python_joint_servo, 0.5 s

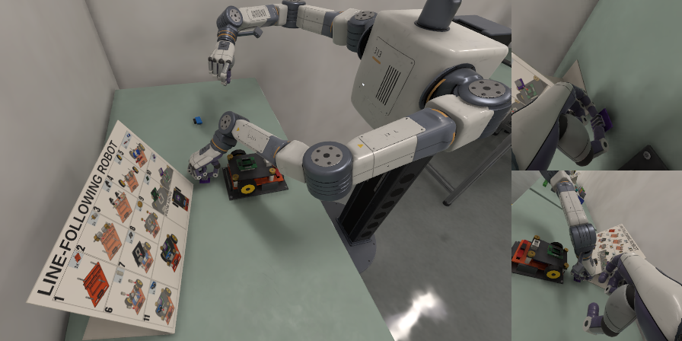R joints 73 71 -70 102 126 -52 -51, 527 -238 219, 13 32 -94, 35 87 34, 21, tips 16 22 106, 17 72 107, 6 43 74, -10 40 65, -22 39 59. L joints 74 7 -96 71 38 -70 65, 647 -22 14, 3 21 -98, -99 15 0, 7, tips 18 -31 106, 19 -61 108, 6 -43 69, -10 -40 61, -21 -40 55. Torso joints 721. Base. Camera 646 549 657, -20 -65 -73, -97 25 4
right.servo_j([1.278, 1.239, -1.225, 1.789, 2.202, -0.911, -0.882])
right.gripper.move(0.021)
right.move_thumb(0.016, 0.022, 0.106)
right.move_index(0.017, 0.072, 0.107)
right.move_middle(0.006, 0.043, 0.074)
right.move_ring(-0.010, 0.040, 0.065)
right.move_little(-0.022, 0.039, 0.059)
left.servo_j([1.296, 0.121, -1.667, 1.245, 0.658, -1.230, 1.135])
left.gripper.move(0.007)
left.move_thumb(0.018, -0.031, 0.106)
left.move_index(0.019, -0.061, 0.108)
left.move_middle(0.006, -0.043, 0.069)
left.move_ring(-0.010, -0.040, 0.061)
left.move_little(-0.021, -0.040, 0.055)
torso.move(0.721)
base.move(0.000, 0.000, 0.000)

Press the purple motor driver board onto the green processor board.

right.servo_j([1.279, 1.241, -1.225, 1.792, 2.201, -0.910, -0.881])
right.move_thumb(0.017, 0.021, 0.106)
right.move_index(0.017, 0.072, 0.108)
right.move_ring(-0.010, 0.040, 0.066)
right.move_little(-0.022, 0.039, 0.060)
left.servo_j([1.349, 0.143, -1.663, 1.302, 0.704, -1.258, 1.120])
left.gripper.move(0.000)
left.move_thumb(0.019, -0.038, 0.104)
left.move_index(0.020, -0.053, 0.104)
left.move_middle(0.006, -0.043, 0.064)
left.move_ring(-0.010, -0.041, 0.057)
left.move_little(-0.021, -0.041, 0.052)
